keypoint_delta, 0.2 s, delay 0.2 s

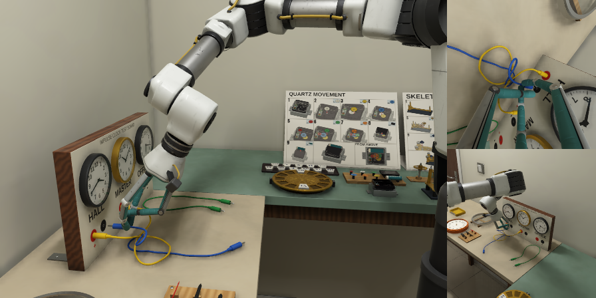R -203 372 714, -51 86 7, -85 -51 12, 15, tips 0 28 181, 6 3 199, -6 2 199. Camera 433, 0 27 96, 100 0 0

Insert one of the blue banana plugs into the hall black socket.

R491503502510506499482487502t500500500i474496489m526497489
